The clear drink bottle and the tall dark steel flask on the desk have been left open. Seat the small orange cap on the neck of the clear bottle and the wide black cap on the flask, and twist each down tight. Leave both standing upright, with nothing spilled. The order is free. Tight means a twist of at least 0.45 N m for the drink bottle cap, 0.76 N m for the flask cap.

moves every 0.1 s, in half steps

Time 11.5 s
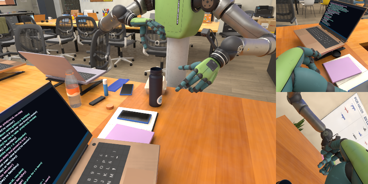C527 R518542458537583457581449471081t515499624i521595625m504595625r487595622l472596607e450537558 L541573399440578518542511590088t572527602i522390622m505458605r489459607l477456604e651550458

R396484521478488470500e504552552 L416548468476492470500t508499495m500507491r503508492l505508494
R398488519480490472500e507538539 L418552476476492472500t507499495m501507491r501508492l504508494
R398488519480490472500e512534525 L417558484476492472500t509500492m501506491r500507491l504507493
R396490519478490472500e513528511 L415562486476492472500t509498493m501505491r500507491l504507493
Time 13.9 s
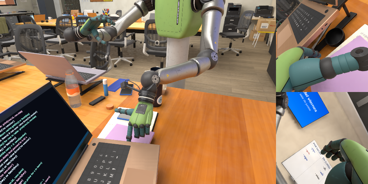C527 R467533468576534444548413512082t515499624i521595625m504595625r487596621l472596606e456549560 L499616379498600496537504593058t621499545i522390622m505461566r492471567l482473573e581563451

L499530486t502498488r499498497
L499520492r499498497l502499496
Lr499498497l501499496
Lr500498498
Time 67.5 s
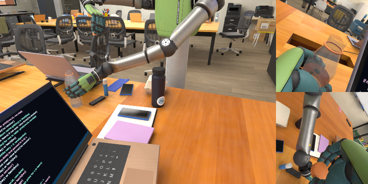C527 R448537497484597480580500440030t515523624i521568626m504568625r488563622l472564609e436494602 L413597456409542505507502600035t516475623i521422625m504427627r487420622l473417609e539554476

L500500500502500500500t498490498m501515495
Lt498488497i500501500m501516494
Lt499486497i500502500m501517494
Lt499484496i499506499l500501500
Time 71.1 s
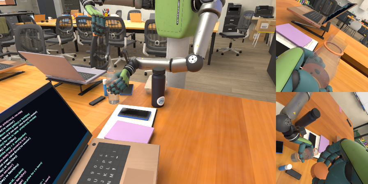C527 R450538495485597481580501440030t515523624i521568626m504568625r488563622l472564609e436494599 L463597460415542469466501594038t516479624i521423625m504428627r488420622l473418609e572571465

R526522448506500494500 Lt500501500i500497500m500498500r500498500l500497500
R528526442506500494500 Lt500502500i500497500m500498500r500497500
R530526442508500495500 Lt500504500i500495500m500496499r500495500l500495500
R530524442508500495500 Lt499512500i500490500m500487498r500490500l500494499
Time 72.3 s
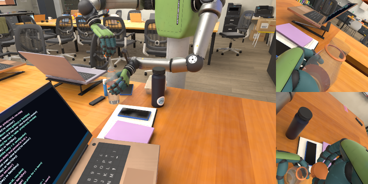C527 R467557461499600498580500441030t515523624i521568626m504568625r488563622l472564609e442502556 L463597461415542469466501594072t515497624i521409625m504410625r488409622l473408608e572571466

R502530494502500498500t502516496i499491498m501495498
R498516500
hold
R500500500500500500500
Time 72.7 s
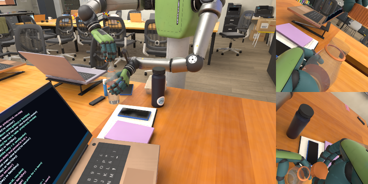C527 R468561460500600500580500441030t516523624i521569626m504568625r488563622l472564609e443505555 L463597461415542469466501594072t515497624i521409625m504410625r488409622l472407608e572571466

hold
hold
R500506504498500496500
R499512508494500494500e495510514
R499514510493500491500
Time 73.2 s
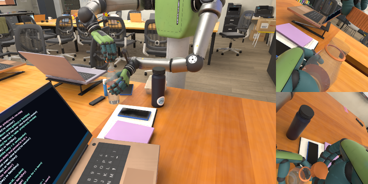C527 R468563461503600497580496441030t516523624i521569626m504568625r488563622l472564609e443506556 L463597461415542469466501594072t515497624i521409625m504410625r488409622l472407608e572571466

R499514510493500489500
R499516510495500490500
R497516508495500492500
R499516508493500491500
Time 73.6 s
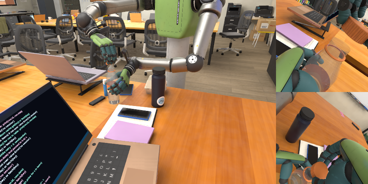C527 R468566463510599492580487441030t516523624i521569626m504568625r488563622l472564609e441511560 L463597461415542469466501594072t515497624i521409625m504410625r488409622l472407608e572571466

R499516508493500489500
R499516508
R500514504
R502512500
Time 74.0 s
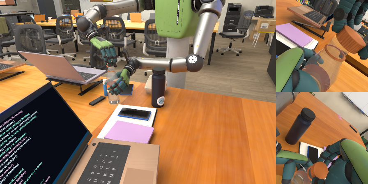C527 R468569464514598490579483441030t516523624i521569626m504568625r488563622l472564609e441515563 L463597461415542469466501594072t515497624i521409625m504410625r488409622l472407608e572571466

R500510498
R502506498t500515496
R506502496
R506502496
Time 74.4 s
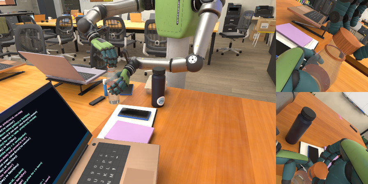C527 R469570463514598490579483442030t515523624i521569626m504568625r488563622l472564609e441516562 L463597461415542469466501594072t515497624i521409625m504410625r488409622l472407608e572571466

R506502494502500502500
R506502494507500509500
R504500496511500515500e504466478
R504500496511500517500
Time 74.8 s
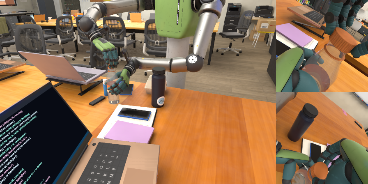C527 R469571463507600496580492441030t515523624i521569626m504568625r488563622l472564609e442512559 L463597461415542469466501594072t515497624i521409625m504410625r488409622l472407608e572571466

R504502496511500517500
R502500498507500511500
hold
hold
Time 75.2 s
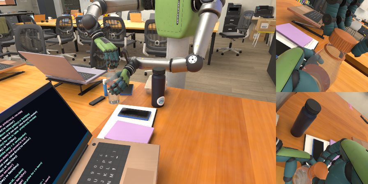C527 R470571462500600500580500441030t515523624i521569626m504568625r488563622l472564609e443509556 L463597461415542469466501594072t515497624i521409625m504410625r488409622l472407608e572571466

R500500500
Rt502516496i499489497m500494498 Lt500497500i500502500m500502500l500502501
R500504500t503526492i499484495m500491497 Lt500493500i500505500m500505500r500504500l500505501
R498510502t503530490i499482494m500490497 L498500502i500505500
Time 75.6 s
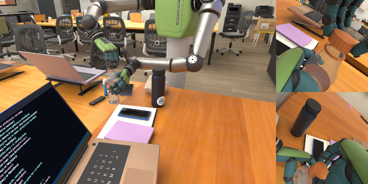C527 R470571462500600500580500441029t515524624i521568626m504568625r488563622l472564609e443509556 L463597461415542469466501594065t515493624i521413625m504413625r488411622l473411609e572571466

R498510502t503530490i499482494m501489497r500499500 Lt500494500i500505500m500505500r500504500l500505500
R498510502 L498500502t500495500i500505500m500505500r500504500l500505500e494496496
L498500500t500495500i500505500m500505500r500504500l500505500
Lt500496500i500505500m500505500r500505500l500505500
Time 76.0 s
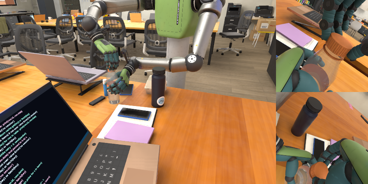C527 R469573463501600500580499441029t515524624i521568625m504568625r488562622l472564609e443510556 L463597461415542469466501594053t515487624i521419625m504419625r488416622l473418609e571571465

R500502500 Lt500496500i500505500m500505500r500505500l500505500
Lt500496500i500505500m500505500r500505500l500505500
Lt500501500i500505500m500505500r500505500l500501500
R500502500502516500500 Li500505500m500505500r500505500
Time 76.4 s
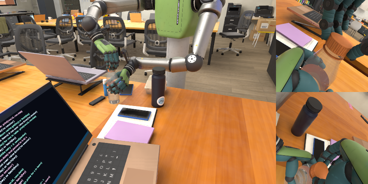C527 R469573463501600500580499441029t515524624i521568625m504568625r488562622l472564609e443510556 L463597461415542469466501594046t515485624i521424625m504424625r488421622l473421609e571571465

R500502500502540500500 Li500505500m500505500r500506500
R500504498500556502500e486456525 Li500505500m500505500r500506500
R500504498500562502500e491436517 Li500505500m500505500r500500499
R500504498500562502500e498432506 Li500505500m500505500
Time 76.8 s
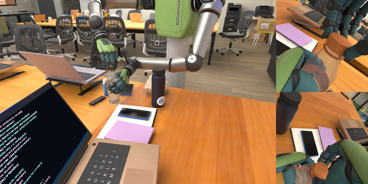C527 R470573462500600501549501413029t515524624i521568625m504568625r488562622l472564609e441502560 L463597461415542469466501594041t515487624i521431625m504431625r488425622l473421609e571571465

R500504498500562500500e506426494 Li501500500m500505500
R500504498500558500500e511436487 Lt500497500i500501500m501500500
R500504498500554500500e509462489 Lt501484499i500507499m500502499r500502500l500501500
R500504500500554500500e507482490 Lt502473495i499514496m500505497r500503500l500502500
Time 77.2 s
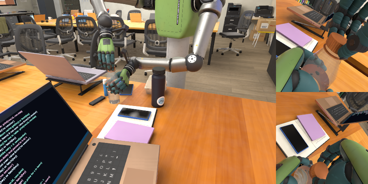C527 R470573462501600501509501400029t515524624i521568625m504568625r488562622l472564609e442489559 L463597461415542469466501594036t515483624i521432625m504432625r488424621l473421609e571571465

R500504498500558502500e505496488 Lt502469493i499517495m500509497r500505499
R500504496500568502500e505512482 Lr500506499l500503500
R498502496500578502500e510518473 Li499515496m501511497r500506499l500504500
R496502496500590502500e519518455
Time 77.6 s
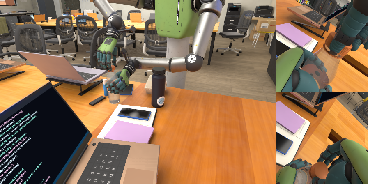C527 R470573462501600501457501410029t515524624i521568625m504568625r488562622l472564609e444490555 L462597461415542469466501594027t516478623i520436624m504434625r487426621l473423609e571571465

R498504496500602502500e531516438 Lr500506499l500504500
R498502498498590502500e533514438
R498502498500564502500e527510454
R500500500502478500500e491496513 L500500500500500500500
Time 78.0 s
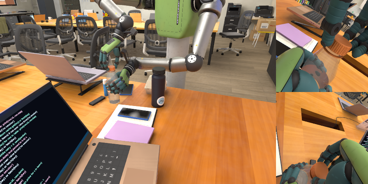C527 R470573461501600500418501443029t515524624i521568625m504568625r488562622l472564609e450493544 L463597461415542469466501594027t516477623i520436624m505434625r487426621l472424609e571571465

L500500500
Lr501506499l501504500
hold
hold
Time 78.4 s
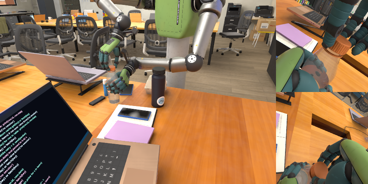C527 R470573461501600501429501430029t516524624i521568625m504568625r488562622l472564609e447492548 L463597461415542469466501594027t517478623i520436624m505435625r488427621l473425609e571571465

R498500500500528500500 Lt499479495i500511497
R498502500500560500500 Lt500476494i500513497
R498502498500584500500e538514443
R496500500500600502500e549518431 Lt499483497i500509498m499506497r500504499
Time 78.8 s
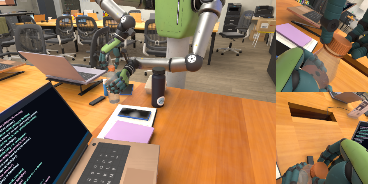C527 R469573461501600501407502462029t515524624i521568625m504568625r488562622l472564609e452494540 L462597461415542469466501594027t516478623i520436624m505435625r488427621l473425609e571571465

R498500500500606502500e553528434 Lt499482496m500507497r500505499
R498500500500602500500e550534442 Lt498483497m500506497r500504499l501502500
R498500500502588500500e546532453 Lt499480496
R500500502502566500500e532534468 Lt499477495i500511497m500507497r501505499
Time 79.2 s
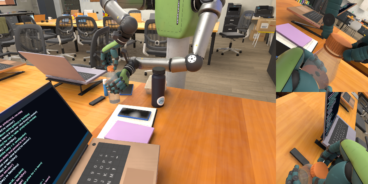C527 R468573461501600501409501541029t515524624i521568625m504568625r488562622l472564609e463501528 L462597461415542469466501594028t515479623i520436624m504435625r487427621l473424609e571571465

R500500502500540500500e517526485 Lt499483497i500508498m500506498r501504499
Lt500481496i500509498m500507497
Lt500477495i500511497r500505499
Lt501474494i500512497m500508497
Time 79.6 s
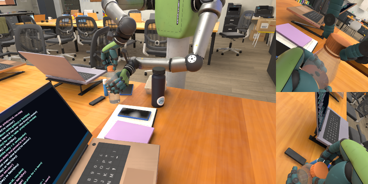C527 R468573461501600500414501551029t515524624i521568625m504568625r488562622l472564609e465504526 L463597461415542469466501594028t515479623i521436624m504435625r488427621l473424609e571571465

R500500500500498500500t501523494i500487497m500491497
R500500498500494500500t500508498i500495499m500497499 Lt500478495i500510497
R500500498500490500500t500499500i500501500m500501500r500501500 Lt501477495i500511497
R500500500500490500500t500499500i499501500r500502500l500502500 Lt500478495
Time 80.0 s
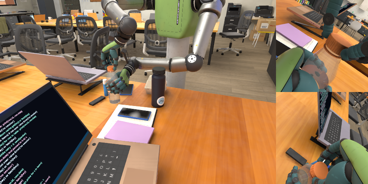C527 R468573461501600501411500546032t516522624i521570626m504569625r488562622l472564609e464504526 L463597461415542469466501594027t515478623i521437624m504435625r487427621l473424609e571571465

R500500500500484500500t500498500i499502500m501502500r500503500l500503500 Lt500477494
R500500498498452500500t500498500i500502500m500502500r500503500l500504500 Lt500484497i499507498m500506497r501504499
R500500498498420498500t499495500i500505500m500506500r500507500l500507500 Lt500483497i499508498
R502502500500404498500t499492500i500508500m500509500r500510500l500513500e452466551 Lt500480496i499509498m501507497r500505499
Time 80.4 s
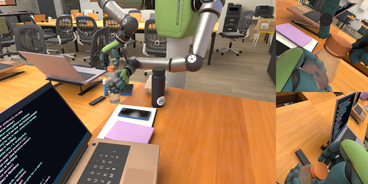C527 R469573461501600500400501505040t515519624i521574626m504573626r488568622l472570609e459501531 L462597461415542469466501594028t515479623i521436624m503435625r488427621l473424609e571571465

R504500500500402500500t500494500m500507500r500510500e452464557 Lt500484498i500507499m501506498r500504499l501502500
R504500502500404500500t500497500r500509500l500508500e453472563
R502502502500404498500l500504500e453482569 Li500508498
R500500502498404498500e457486571 Lt500483497
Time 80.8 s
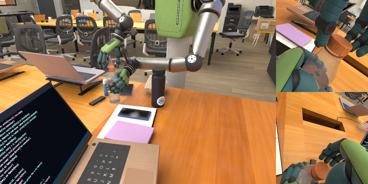C527 R470574461501600501423501437050t515514624i521579626m504579626r488578622l472581609e449495544 L462597461415542469466501594029t515480624i521435624m504435625r488427621l473424609e571571465

R502500502498404498500t500501500e461488569
R502500502500404498500e470488560
R500502502500410498500e481484545
R498500502498422498500e492472527
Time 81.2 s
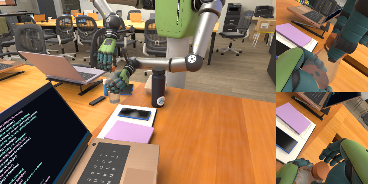C527 R470574462501600501475502403049t515515624i521579626m504579626r488579622l472581609e443491557 L462597461415542469466501594029t515480623i521436624m504435625r488427621l473424609e571571465

R498498502498440498500e499474512
R498498502500446498500
R498500500500448500500
R498502500498448500500e484564521
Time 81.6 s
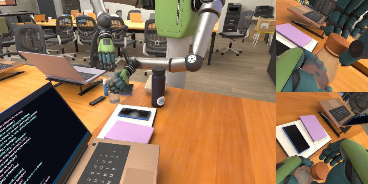C527 R470573462500600501523501403049t515515624i521579626m504579626r488579622l472581609e442489559 L463597461415542469466501594029t515480623i521436624m504435625r488427621l473424609e571571465

R500502502498444498500e482596525
R500502504500444498500e493600516
R500500502500434500500e506602496
R498502502500420500500e520590473
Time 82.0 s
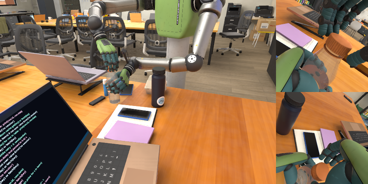C527 R470573463501600501564500423049t515515624i521579626m504579626r488579622l472581609e441510562 L463597461415542469466501594029t515480623i521436624m504435625r488427621l473424609e571571465

R498502504498430500500
R502498500498464500500
hold
R500500500
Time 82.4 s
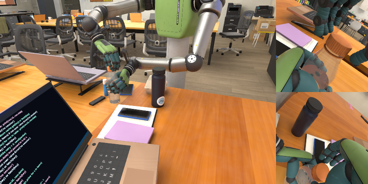C527 R470573463501600500580499441049t515515624i521579626m504579626r488579622l472581609e444517557 L462597461415542469466501594029t515480623i521436624m504435625r488427621l473424609e571571465

hold
R498500500t500505500i500495500m500495500r500495500l500495500
R496500496
R494500494t500505500i500494500m500494500r500495500l500495500
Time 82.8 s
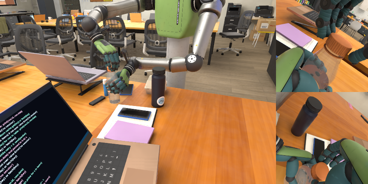C527 R469573462501600500580499441041t515519624i520575626m504575626r488575622l472577609e444517557 L462597461415542469466501594029t515480623i521436624m504435625r488427621l473424609e571571465

R494502496t500504500i501494500m500494500r500494500l500495500
R494502498500502500500t500504500i501494500m500494500r500494500l500495500
R498500498i500494500m500494500r500494500l500495500
Rt500501500i500499499m500494499r500494500l500495500 Lt500481496m500507497l500502500
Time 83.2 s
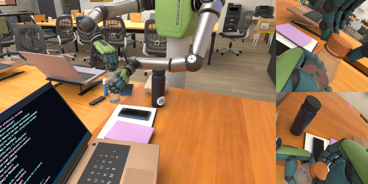C527 R468573462501600500580499440033t515521625i521570626m504569626r488568622l472571609e444517556 L462597461415542469466501594029t515480623i521436624m504435625r488427621l473424609e571571465

R500500500500502500500t500506499i499495499m500498499r500495500l501493500 Lt500478495i500509498m500508497
R500500500500514500500t501518495i499490497m500497498 Lt500481496i500508498m500507497
R500500500500536500500t502523494i499487497m500495498 Lt500479496i500509498m500508497
R498500500500554502500l500499500e482468531 Lt500482496m500507497
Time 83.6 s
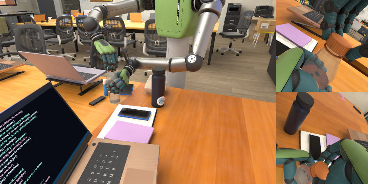C527 R468574462501600500567500426030t514524624i521570626m504569625r488564622l473565609e443517559 L462597461415542469466501594028t515479623i521436624m504435625r488427621l473424609e571571465

R498500500502562502500i500486497m501493498r500499500l500499500e482452527 Lt499484497i500507498
R500500498502566500500e487452519
R500500498500568500500 Li500507499
R500500500500566500500e495480508
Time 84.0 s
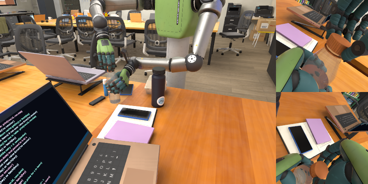C527 R468574461501600501525501403030t514524624i522569626m505569626r488563622l473564609e440506563 L462597461415542469466501594028t515479623i521435625m504435625r488427621l473424609e571571465

R500500500500568500500e500500504
R500500498500566500500t503522494i499485496m500492498
R500500496500560502500t504522494 Lt500482497i500509498
R500500498500556502500t504524493m500492497 Lt500484497m500506497
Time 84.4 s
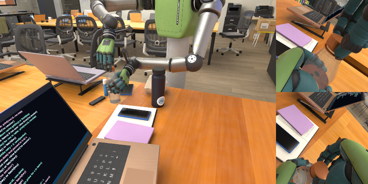C527 R469574461501600501479501402030t514524624i522569626m504568626r488563622l473564609e440507563 L462597461415542469466501594029t515479623i521435625m504435625r488427621l473424609e571571465

R498500498498554500500t504527492i499483495m500491497
R500500498498552500500t505530490i499482494m500491496
R500498498500550502500
R500500498502552502500e517502463 Li499508498
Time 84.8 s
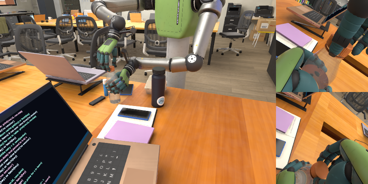C527 R469574461501600500444501417029t512524624i522568626m504569626r488563622l473564609e442510558 L462597461415542469466501594029t515479623i522435625m503435624r488427621l473424609e571571465

R500500498500552500500e517500461
R500498498500548500500 Lt501481496i499510497m501507497
R498498500500538500500t511529490m500488496 Lt501478495i500511497m501508497l500503500
R498498500500526502500 Lt502475494i500512497r500505499
